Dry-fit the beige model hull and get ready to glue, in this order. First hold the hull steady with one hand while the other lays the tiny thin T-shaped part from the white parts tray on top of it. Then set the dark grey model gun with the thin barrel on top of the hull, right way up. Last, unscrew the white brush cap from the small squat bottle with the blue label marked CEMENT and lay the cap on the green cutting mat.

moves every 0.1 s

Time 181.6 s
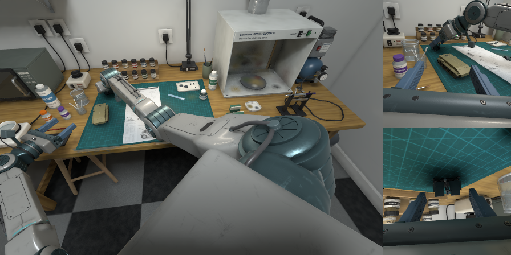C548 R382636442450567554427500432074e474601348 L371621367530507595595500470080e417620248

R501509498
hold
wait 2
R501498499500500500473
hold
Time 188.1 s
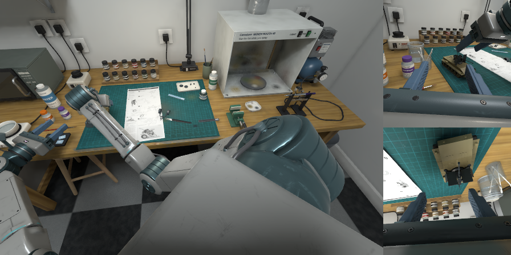C548 R397623398479571567403490480074e472627313 L366620364530504595595500470064e414619247

R559494518483521514500
R564496520481524515500
R566497520481526514494
R567497520482526514491
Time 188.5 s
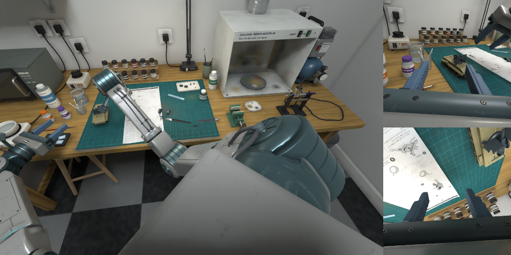C548 R420622406483582555405471514062e486629328 L366620364530504595595500470064e413619247

R566498520482527512500
R566499520483528511497
R566499520483529510500
R566500520484529510497
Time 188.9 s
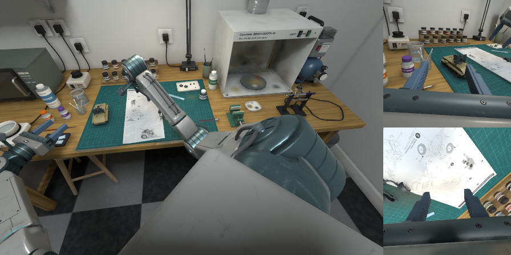C548 R443623413488590542422465552056e506626345 L366620364530504595595500470064e413619247

R567501520484529509500
R567501519484530508497
R566501518485531506500
R566501517485531505500
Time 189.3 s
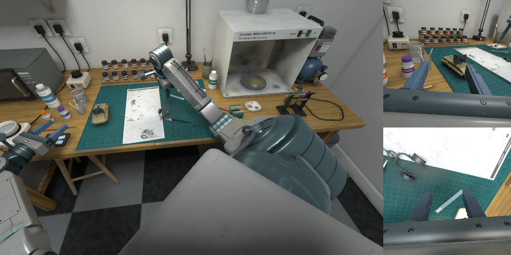C548 R467624421492596527450472582053e531618357 L366620364530504595595500470064e413619247

R566501517486531504500
R567501517487531503495
R567501517487531502500
R567501516487531501497
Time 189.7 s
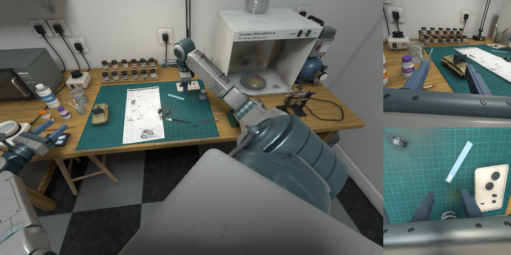C548 R491625428497599513487487598045e553606364 L366620364530504595595500470064e413619247

R563501515488530500500
R557501513490527499500
R543500509493521499500
R530499506495514499500
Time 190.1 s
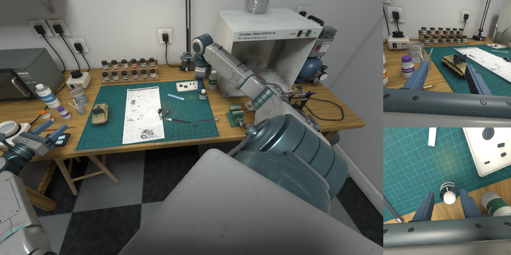C548 R510626432499600501518499598045e568594366 L366620364530504595595500470064e412619247

R516498502
hold
hold
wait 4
R500498498
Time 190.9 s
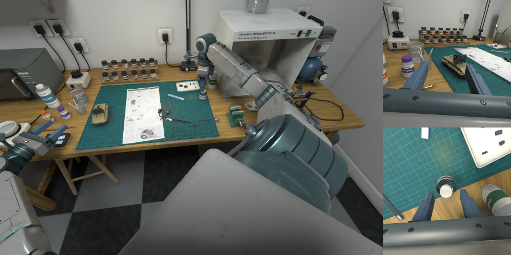C548 R513626433500600500521500598045e570592366 L366620364530504595595500470064e413619247

hold
R500498498
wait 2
R500499498
R501500497
R501504496
R502507496
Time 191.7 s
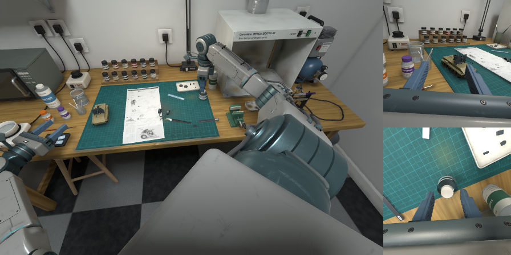C548 R513626433500600500521500598045e571592366 L366620364530504595595500470064e413619247

R501509497
R501509498
R500507498
R501505498
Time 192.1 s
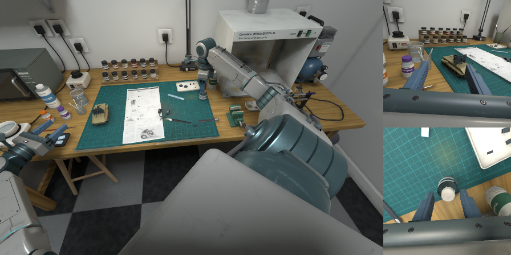C548 R513631432500600500521500598045e571593365 L366620364530504595595500470064e413619247

R501502498
hold
hold
R500498499500501500468
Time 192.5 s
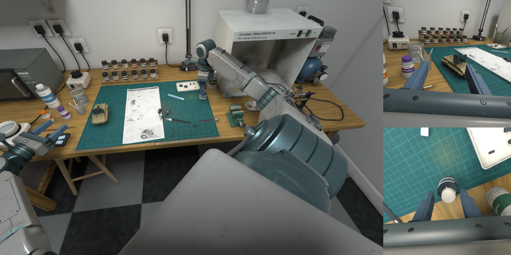C548 R513632432500600500521500598045e571594365 L366620364530504595595500470064e413619247

hold
hold
hold
hold
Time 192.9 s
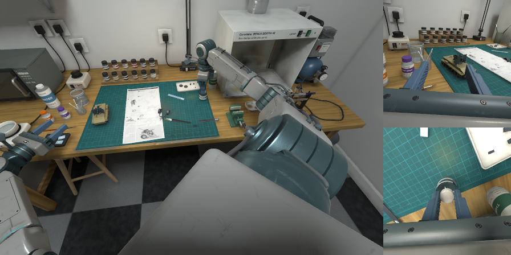C548 R513632432500600500522500598024e571594365 L366620364530504595595500470064e413619247

hold
hold
R501495498
R501491498
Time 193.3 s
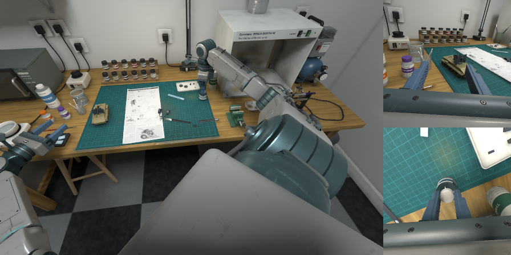C548 R513631432500600500522500598023e571594365 L366620364530504595595500470064e413619247

R501484499
R500480499
R500481498
R500485498
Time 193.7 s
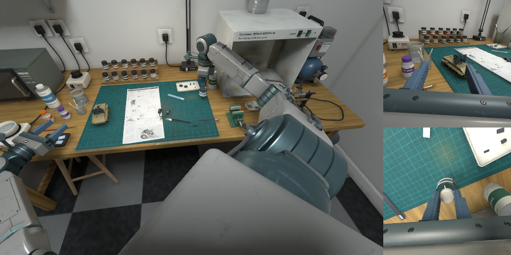C548 R513625432500600500522500597023e571591366 L366620364530504595595500470064e413619247

R500490498
hold
hold
hold
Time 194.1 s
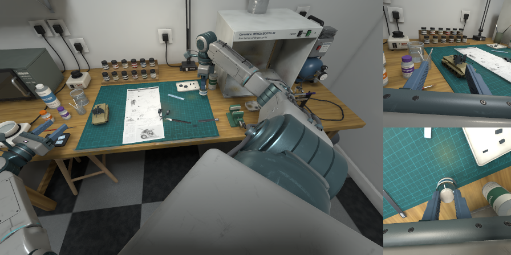C548 R513624432500600500522500598023e571591366 L366620364530504595595500470064e413619247

R496497504
R491497511
R481495523
R472494533
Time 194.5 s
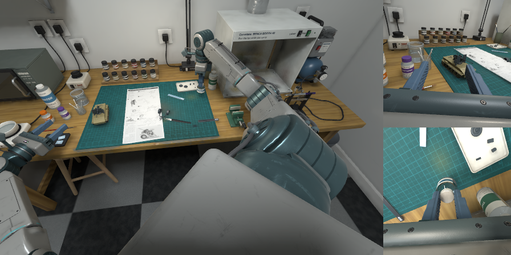C548 R510624436500600499522501597023e563594368 L366619364530504595595500470064e412619247

R462492539
R454491541
R448489536
R443487530
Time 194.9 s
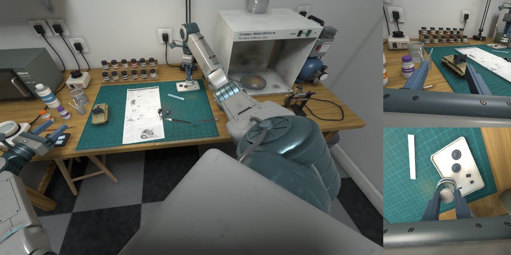C548 R492621452500600498522502597023e533594373 L366620364530504595595500470064e413619246

R439485520
R436485511
R435485500
R434485491
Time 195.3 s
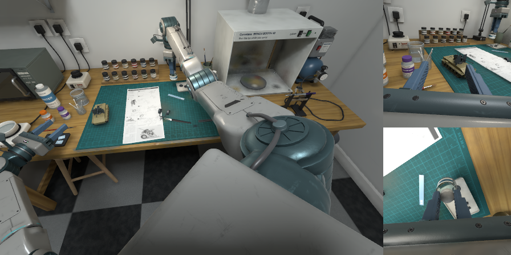C548 R470617455500600499522501598023e508583375 L366620364530504595595500470064e413619246

R436485483
R437485476
R438486471
R439487467
